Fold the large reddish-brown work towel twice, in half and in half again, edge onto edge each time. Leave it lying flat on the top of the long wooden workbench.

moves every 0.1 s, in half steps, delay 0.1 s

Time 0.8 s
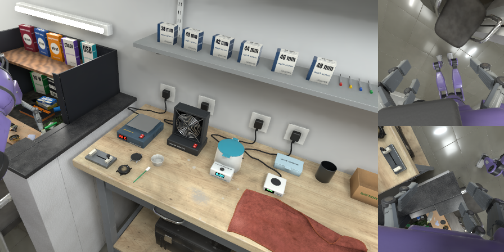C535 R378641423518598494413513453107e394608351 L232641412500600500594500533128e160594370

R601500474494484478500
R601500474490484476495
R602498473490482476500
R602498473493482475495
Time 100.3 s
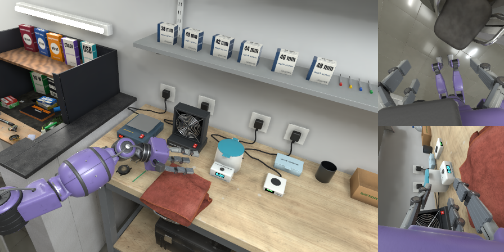C535 R514659424588537530464593492051e398647347 L232660412500600500594500533128e161637388

R482484437489472512504
R483490424489472512500
R484496422491474511500
R492500449496484507500
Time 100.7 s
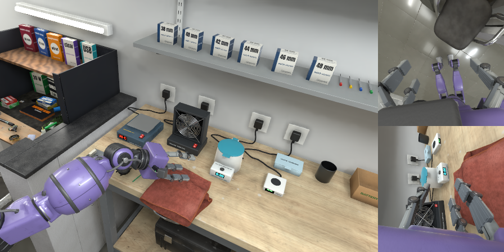C535 R510655409577547543459588476056e398646330 L232660412500600500594500533128e161637388

R497504485498494503500
hold
hold
hold
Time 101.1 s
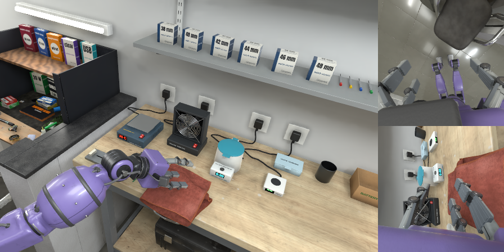C535 R509655405573550547458587473055e398646329 L232660412500600500594500533128e161637388

R501500498
R494504483502494497500
R478506449508482491500
R470510423513472484500
